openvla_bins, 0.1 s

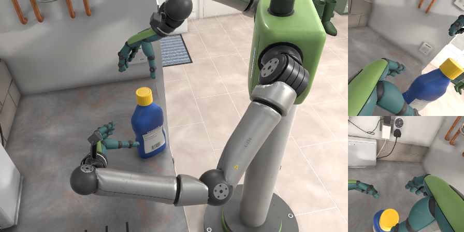R -108 -134 927, -10 90 43, -92 -24 30, 87, tips 15 -4 125, 21 98 125, 4 98 125, -12 99 122, -28 98 106. L -154 57 947, 67 -19 72, 71 45 -54, 96, tips 15 12 123, 21 -106 124, 4 -106 125, -13 -107 122, -28 -104 102. Camera 1761, -5 -73 -68

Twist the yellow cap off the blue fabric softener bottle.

132 135 124 131 129 127 233 128 128 128 128 128 128 128 128 128 128 128 128 128 128 128 125 129 136 132 136 131 255 128 128 128 128 128 128 128 128 128 128 128 128 128 128 128
